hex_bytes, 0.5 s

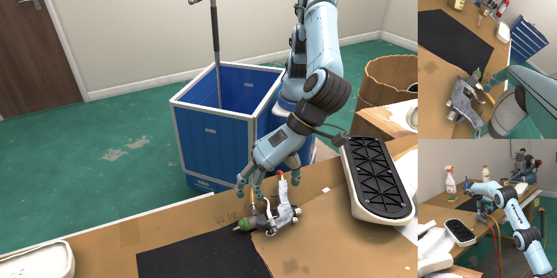R 114 544 506, 4 100 1, -97 5 -24, 100, tips 15 0 148, 28 97 149, 5 139 147, -12 48 79, -25 47 71. Camera 604, -5 60 80, 100 9 0

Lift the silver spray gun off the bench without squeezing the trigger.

80F8089A3800800800203800800800800800800800800800800800800800800800
